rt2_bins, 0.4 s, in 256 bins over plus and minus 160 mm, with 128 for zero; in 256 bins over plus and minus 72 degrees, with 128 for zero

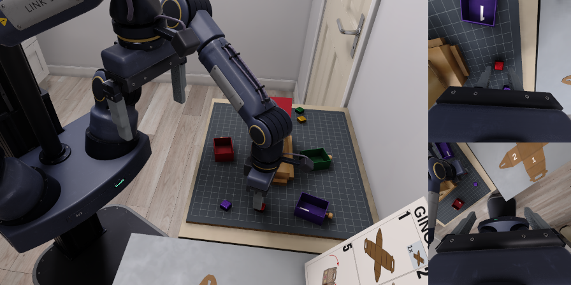R 446 3 387, 0 0 -100, 0 -100 0, 110. L 555 204 55, 0 0 -100, 23 -97 0, 37. Base. Camera 782 -276 700, -46 59 -66, 80 61 -1

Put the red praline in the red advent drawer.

0 128 128 128 128 128 128 0 128 129 109 128 128 127 177 128 128 128
